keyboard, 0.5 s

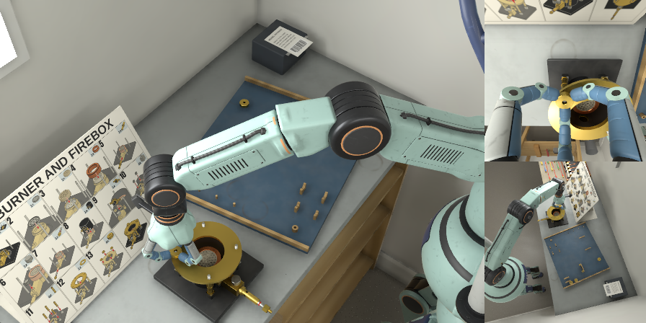R -140 1135 662, 0 100 0, 92 0 38, 19, tips 0 -18 132, 14 9 132, -16 8 132. Base. Camera 1229, 0 78 62, 100 0 0

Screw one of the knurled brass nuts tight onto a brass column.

> s1 q19 z5 thumb 0 -8 4 index 9 5 4 middle -9 6 5
